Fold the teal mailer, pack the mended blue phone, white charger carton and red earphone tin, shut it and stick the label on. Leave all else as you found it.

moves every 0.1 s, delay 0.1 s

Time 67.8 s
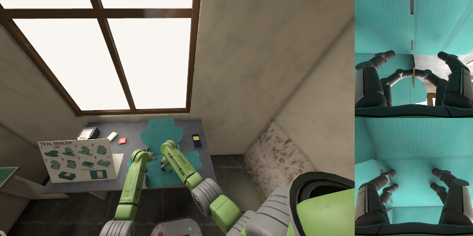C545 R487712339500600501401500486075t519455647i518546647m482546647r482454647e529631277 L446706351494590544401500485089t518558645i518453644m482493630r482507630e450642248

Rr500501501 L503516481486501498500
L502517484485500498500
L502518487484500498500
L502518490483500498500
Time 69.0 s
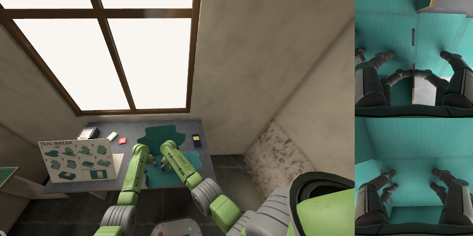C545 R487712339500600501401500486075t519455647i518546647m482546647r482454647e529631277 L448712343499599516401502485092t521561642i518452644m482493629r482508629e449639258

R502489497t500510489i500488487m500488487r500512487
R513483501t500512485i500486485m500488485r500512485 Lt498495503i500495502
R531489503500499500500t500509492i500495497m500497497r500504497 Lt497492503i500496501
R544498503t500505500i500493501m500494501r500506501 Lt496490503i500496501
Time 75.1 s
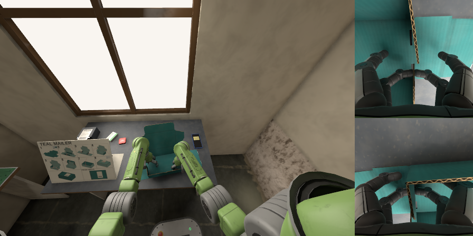C545 R506716339500600500401500485043t519470630i518530630m482507629r482493629e537634271 L448710340501600495401500485088t519551645i518447647m482493629r482508630e449634267

Lt500478500i500514500
Lt500478499i500514500
Lt500478497i500514499
Lt500479495i500514498
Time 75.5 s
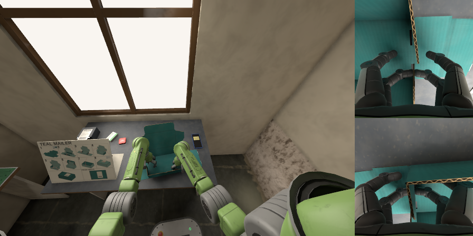C545 R506716339500600500401500485043t519470630i518530630m482507629r482493629e537634271 L448710340501600496401500485048t519525646i518461647m482493629r482508630e449634267

Lt500480494i500514498
Lt500482494i500514497
hold
hold
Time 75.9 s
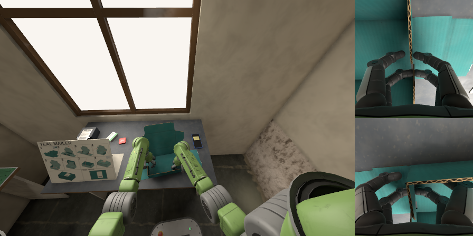C545 R506716339500600500401500485043t519470630i518530630m482507629r482493629e537634271 L448710340501600496401500485006t519500639i518478644m482493629r482508630e449634267

hold
Lt500493495i500506501
Lt500492494i500512495
Lt500492494i500512495
Lt500492494
Lt499492494
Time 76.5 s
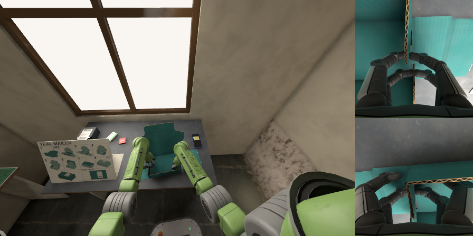C545 R506716339500600501401500485043t519470630i518530630m482507629r482493629e537634271 L448710340501600496401500485000t519495636i518481644m482493629r482508630e449634267

Lt499491493i500511496
hold
hold
hold
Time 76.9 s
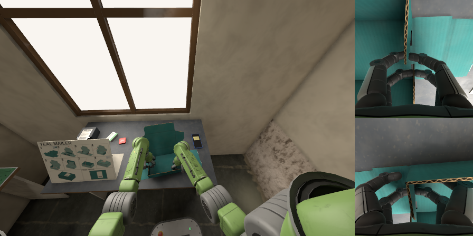C545 R506716339500600501401500485043t519470630i518530630m482507629r482493629e537634271 L448710340501600496401500485000t518495636i518481644m482493629r482508630e449634267

R508502498499501500500 L508500501499501500500
R515502497499502500500 L516500502499502500500
R519502497500502500500 L519500502500503500500
R519502497500502500500 L519499502
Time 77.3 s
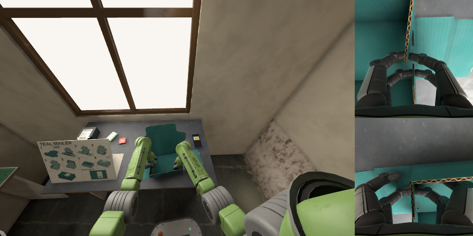C545 R512716339499600501401499487043t519470630i518530630m482507629r482493629e539634269 L454711341501600495401500488000t518495636i518481644m482493630r482508630e451634268

R519501496500502499500 L518499503500502500500
R518501496499502499500 L517500503500502500500
R511501498 L511500501
R504502498500501500500
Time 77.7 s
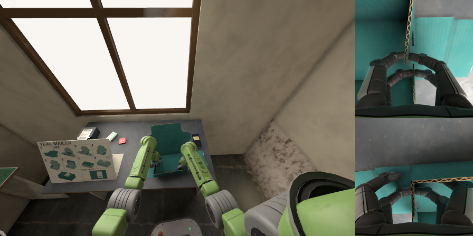C545 R517716338500600500401500490043t519470630i518530630m482507629r482493629e541634267 L459710342501600495401500490000t518495636i518481644m482493629r482508630e453633269

hold
hold
hold
Rm500495498r500505498 L500506498501499501500
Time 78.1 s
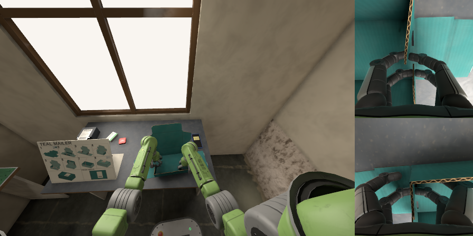C545 R518716338500600501400500490043t519470630i518530630m482507629r482493629e542634267 L459710342501600495401500489000t518495636i518481644m482493629r482508630e453633269

R501501498m500498499r500502499 L499512496502498501500
Rt500500501m500501500r500499500 L499516495502497500500
R500497500t500499502i500502500 L498518494501497500500
R499481502500498500500t500498504i500503501m500501499r500499499 L498516494500498501500
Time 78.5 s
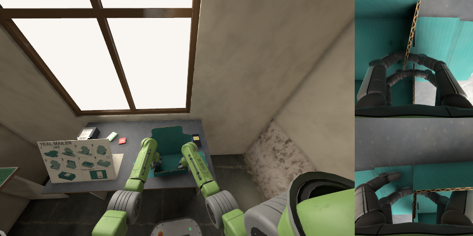C545 R518715338500600500401500490045t519470632i518531630m482508630r482491630e541634267 L459714342501600499401501485000t517493634i518479642m482493629r482508629e452635268

R498465504500497500500t500498504i500504503m500502499r500498499 Lt502497498
R498458505500497500500t500499503i500503503m500503499r500497499 Lt503497496
R502459506499497500500i500501501m500503500r500497500 Lt504497496
R519472511499498501500t500500499i500498498m500505501r500495501 Lt503495495
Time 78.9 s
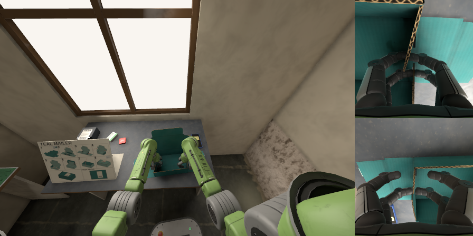C545 R518700340499600500401500486050t519468635i518534633m482511629r482488629e541630267 L459714343501600499401501485000t519495634i518480642m482493629r482508629e452635268

R538486517499499503500t500499497i500496497m500510501r500490501 Lt502492493
R547499520499499504500t500500496m500515501r500485501 Lt500490492
R546508520499500503500t500501497m500515501r500486501
R542520518499500502500t500502498i500499500r500490500
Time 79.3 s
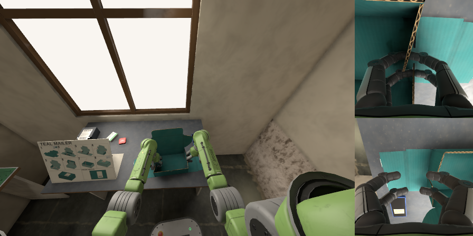C545 R538699349493600499401493485046t519469631i518531630m482526631r482473631e545629273 L459714343501600500401501485000t521495634i518480641m482493629r482508629e452635268

R537530516500500502500t500502499
R529538513
R522539510501500500500
R512526505m500501500
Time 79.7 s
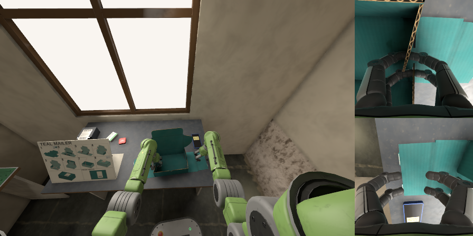C545 R548713354491600498402491484044t519470631i518530630m482529631r482470630e549632281 L459714342501600500401501485000t521495634i518480641m482493629r482508629e452635268

hold
hold
hold
hold
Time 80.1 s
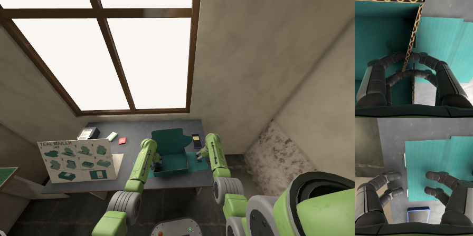C545 R550715354491600499402491484044t519470631i518530630m482530631r482470630e550633281 L459714343501600500401501485000t521495634i518479641m482493629r482508629e452635268

hold
R498500501
hold
R498500501
hold
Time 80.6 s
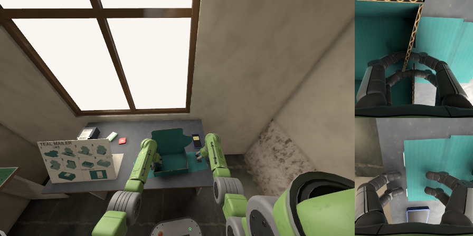C545 R549715355492600499402491484044t519470631i518530630m482530631r482470630e549633281 L459714343501600499401501485000t521495634i518479641m482493629r482508629e452635268

hold
hold
R498505497499501502500
R497509494499502504500
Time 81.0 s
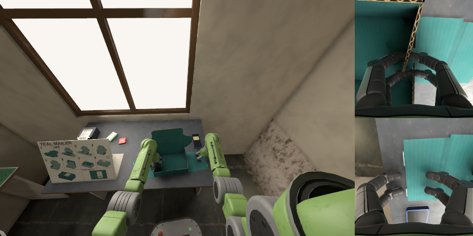C545 R549716354490600498402490485044t519470631i518530630m482530631r482470630e550633282 L459714343501600499401501485000t521495634i518479641m482493629r482508629e452635268

R498507495
R497505496
R495505497
R492505497r500499502
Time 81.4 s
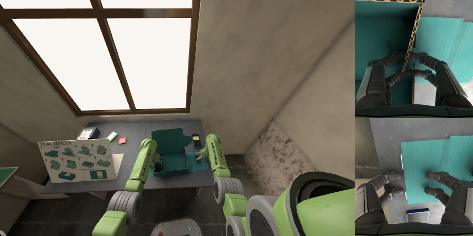C545 R548717354489599499402489486043t519470629i518530630m482530631r482470629e550633281 L459714343501600500401501485000t521495634i518479641m482493629r482508629e452635268

R490504496t500499502
R490504496
Rr500500502
Rt500500501i500499500m500499500r500501501
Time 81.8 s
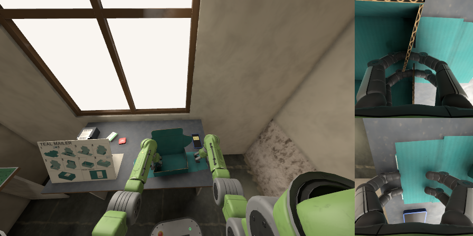C545 R546717354489599499402489486046t519467631i518530630m482530631r482468631e549633281 L458714343501600500401501485000t521495634i518480641m482493629r482508629e452635268

Rt500503500i500495499m500495499r500506499
R495505497499500502500t500504499i500494498m500494498r500507498
R495504497499500504500
R494503497499500506500
R494502497499500507500t500504500
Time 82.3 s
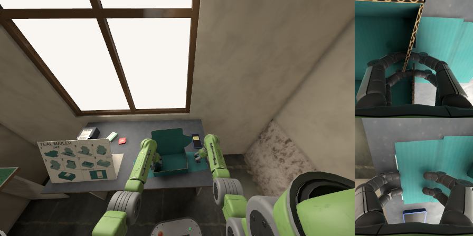C545 R546717354487599499402486486041t519468630i518525629m482525629r482468630e549633281 L458714343501600499401501485000t521495634i518480641m482493629r482508629e452635268

R493502497499500507500
R493502498499500507500i500501501m500501501r500505500
R494502498499500507500t500503501i500502501r500505500
R494502498499500507500m500502501r500504500
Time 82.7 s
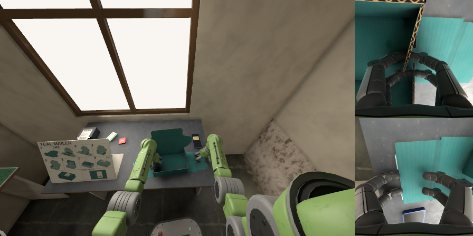C545 R545716353477597498404477487042t519467630i518525629m482525630r482468630e551633282 L458714343501600499401501485000t520495634i518480641m482493629r482508629e452635268

R494502498498500506500i500502500
R494501498498500506500t500503500
R494501498499500505500t500504500r500505499
R494501497500500505500t500505499i500499500m500499499r500506498
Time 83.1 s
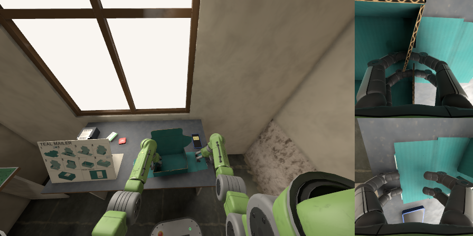C545 R545715353472596496405471487045t519466631i518527629m482526630r482466631e552632283 L458714342501600499401501485000t520495634i518480641m482493629r482508629e452635268

R495500497r500507498
R495499498499500503500t500506499r500508498
R494499499499500503500i500499500 Lt497495498
R494498499 Lt496490494
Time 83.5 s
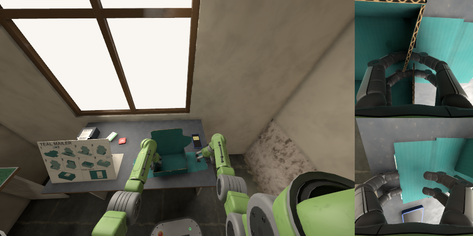C545 R545714353468595496406468487044t519465631i518526629m482525629r482466631e553632283 L458714342501600499401501485000t520495634i518480641m482493629r482508629e452635268

R494497498500500502500 Lt496487491
R495496499 Lt497485489
R494497499t500505499i500501500r500507498 Lt499484488
R494498499 Lt501483488
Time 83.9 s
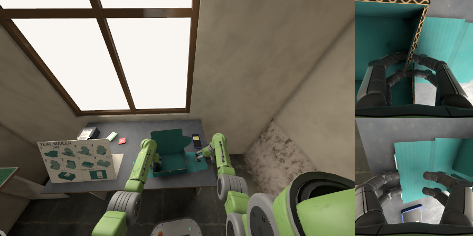C545 R545713353467594496407466487043t519466631i518525629m482525629r482467631e553631283 L458714342501600499401501485000t516494634i518481641m482493629r482508629e452635268

Rm500501500r500506498
hold
hold
R493495498
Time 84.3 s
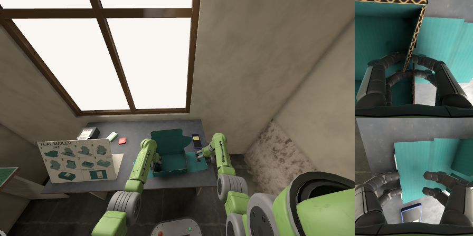C545 R545712353467594495407466487044t519465631i518526629m482526629r482466631e553631283 L458714342501600499401501485000t516493635i518480641m482493629r482508629e452635268

R491490496t500506499i500499500m500499500r500508498
R489489496
R488490497
R487491497
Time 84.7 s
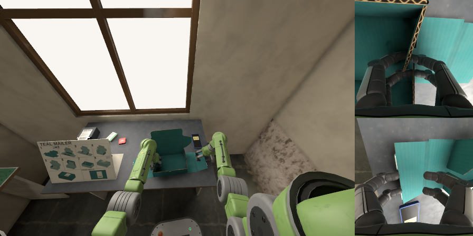C545 R543708352467594496407467487044t519465631i518525629m482525629r482466631e552630281 L458714342501600499401500485000t516493635i518480641m482493629r482508629e452635268

R488493497
R497499498t500505500i500501500r500506499
R507505500499500501500t500504500m500501500
R512511501500500498500r500504500
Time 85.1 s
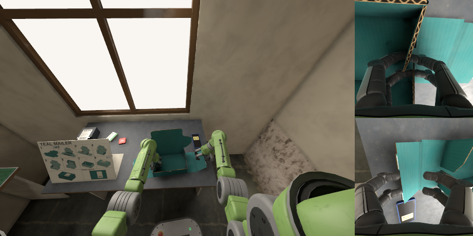C545 R543705352467594496407467487041t519469630i518526629m482525629r482469630e553630281 L458714342501600499401501485000t516493635i518480641m482493629r482508629e452635268

R512514501501500496500t500503499i500499500m500499500r500504500
R508510500t500500501i500504501m500504501r500499501
R503504500500500498500
Rt500499501m500504501
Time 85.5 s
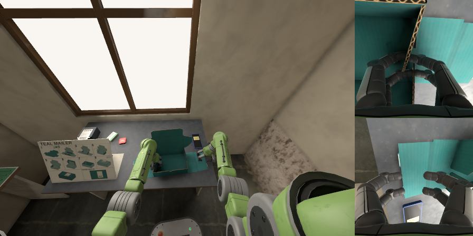C545 R548710352471596496405470487042t519470631i518528630m482528630r482471630e553631281 L458714342501600499401501485000t516492635i518480641m482493629r482508629e452635268

Rm500502501
hold
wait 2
R501500500
hold
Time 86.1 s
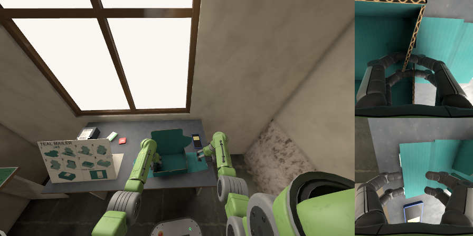C545 R548710352471596496405471487043t519470631i518530630m482530631r482471630e553631281 L458714342501600499401501485000t516492635i518480641m482493629r482508629e452635268

hold
hold
R500506499501500495500
R499512498501501491500
R498516497501501489500
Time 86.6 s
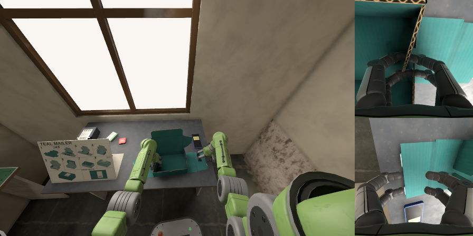C545 R548712352476597497404475487044t519470631i518530630m482530631r482470630e552632280 L458714342501600499401501485000t516492635i518480641m482493629r482508629e452635268

R497516499502500489500
R494511499502500493500
R492504498
R493501498
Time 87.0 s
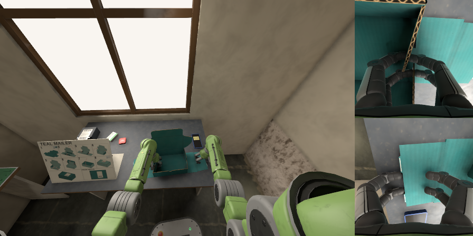C545 R546717352488599499402488487044t519469631i518530630m482530631r482469631e550633279 L458714342501600499401501485000t516492635i518480641m482493629r482508629e453635268

R495501498499500503500t500501500
R496499499498500508500
R497497499498500513500r500503500
R497495499498500515500t500504499r500504499
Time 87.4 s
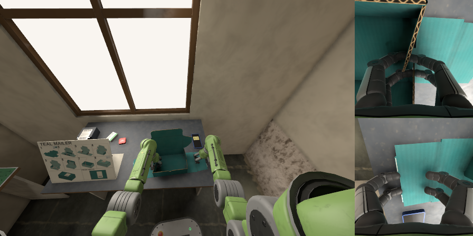C545 R545716352481598498403481488046t519467631i518530630m482530631r482467631e551633280 L458714342501600499401501485000t516492635i518480641m482493629r482508629e452635268

R497493499498500516500t500505499r500505499
R496491498498500515500t500506499r500506499
R495489499499500514500r500507499
R493488498499500511500t500507499
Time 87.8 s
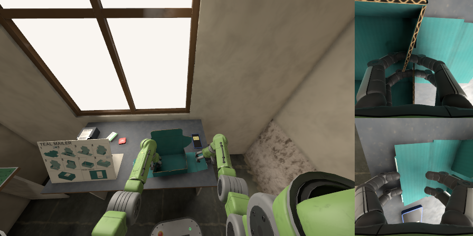C545 R545712351461592495409461488046t519467631i518530630m482530631r482467631e555631283 L458714342501600499401500485000t516493635i518480641m482493629r482508629e452635268

R491488498499500509500r500507499
R489489498499500506500t499507499r500507499
R489491498499500504500t500504500
R494493499t500501500r500499500
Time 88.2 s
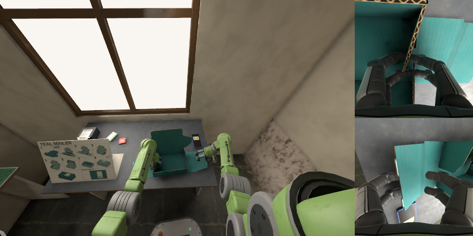C545 R542707351452587494413451489040t518473630i518530630m482530631r482473630e555630283 L458714342501600499401501485000t516492635i518479641m482493629r482508629e452635268

Rt500499500
Rr500497501
Rt500498500
L500500500500500500500
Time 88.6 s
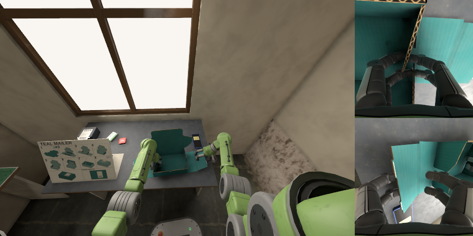C545 R541706351450587494414450489042t518472630i518530630m482530631r482471631e555630283 L458714342501600499401501485000t516492635i518479641m482493629r482508629e452635268

Rt500499500
Rt500499500 Lt503500498
Lt505504499
Lt505506500
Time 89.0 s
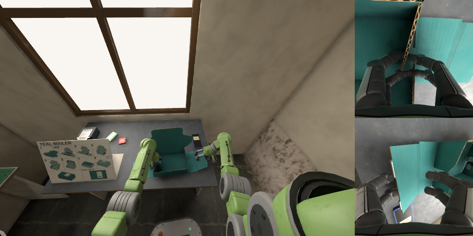C545 R541706350450587494414450489043t518470631i518530630m482530631r482470631e556629282 L458713342501600499401501485000t517494636i518479643m482493629r482508629e452634267

Lt504502498i500511497
L499504497t501496496i500508498
R498499499 L500509495t499492494i500505498
R498499500 L500513492499499501500
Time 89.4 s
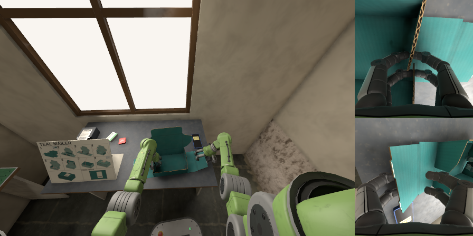C545 R541706350450587494414450489044t518470631i518530630m482530631r482470631e555629282 L458713342501600499401501485000t521500635i518484642m482493629r482508629e452635267

L500512492
Rt501500499
Rr500500499 L500511492
hold
